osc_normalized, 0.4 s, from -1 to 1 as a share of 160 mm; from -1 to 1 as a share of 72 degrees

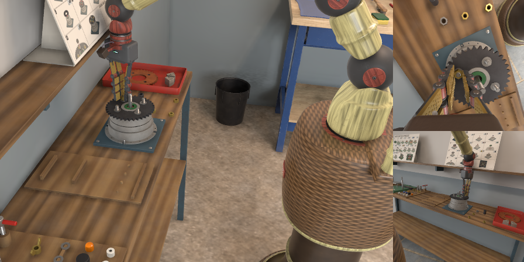R 722 -46 124, 0 0 -100, -92 39 0, 16. Base. Camera 373 1166 800, 7 -84 -54, -99 -12 6

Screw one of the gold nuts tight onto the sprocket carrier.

[-0.003, 0.001, 0.001, 0.001, 0.001, 0.094, 0.52, 0.000, 0.000, 0.000]
